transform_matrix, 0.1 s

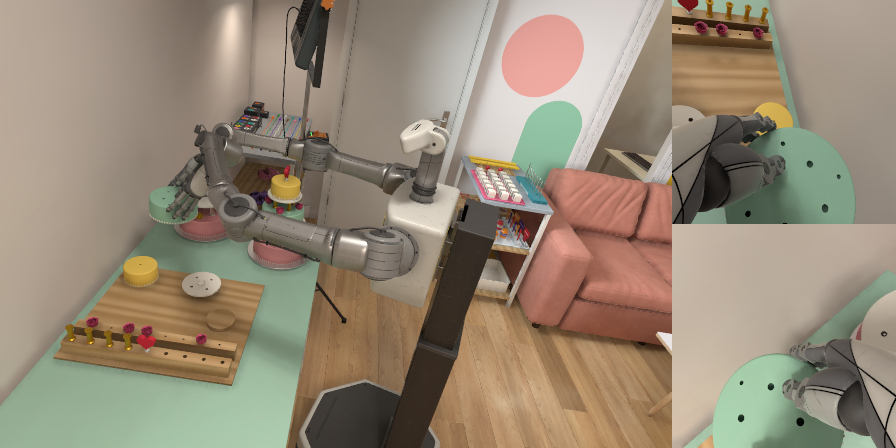R 859 10 297, -8 84 -53, 71 -33 -62, 44, tips 26 88 116, 36 143 117, 6 154 122, -23 144 116. L 848 24 296, 79 -29 -54, 13 -77 62, 46, tips 26 -88 116, 35 -145 115, 6 -155 120, -23 -146 116. Base. Camera -47 1140 1027, 25 -83 -50, -92 -36 15
right matrix: 0.697 0.712 -0.078 0.859 0.430 -0.328 0.841 0.010 0.574 -0.620 -0.535 0.297; gripper: 0.044; thumb: 0.026 0.088 0.116; index: 0.036 0.143 0.117; middle: 0.006 0.154 0.122; ring: -0.023 0.144 0.116
left matrix: 0.600 0.134 0.789 0.848 0.561 -0.774 -0.295 0.024 0.570 0.619 -0.540 0.296; gripper: 0.046; thumb: 0.026 -0.088 0.116; index: 0.035 -0.145 0.115; middle: 0.006 -0.155 0.120; ring: -0.023 -0.146 0.116
base: 0.000 0.000 0.000

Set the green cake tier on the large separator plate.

right matrix: 0.696 0.712 -0.092 0.856 0.430 -0.311 0.848 0.013 0.575 -0.629 -0.523 0.298; gripper: 0.029; thumb: 0.026 0.089 0.116; index: 0.035 0.143 0.115; middle: 0.007 0.143 0.129; ring: -0.023 0.145 0.116
left matrix: 0.601 0.119 0.791 0.849 0.559 -0.769 -0.309 0.018 0.572 0.628 -0.528 0.298; gripper: 0.030; index: 0.035 -0.141 0.118; middle: 0.006 -0.145 0.128; ring: -0.023 -0.145 0.116
base: 0.001 -0.007 -0.019
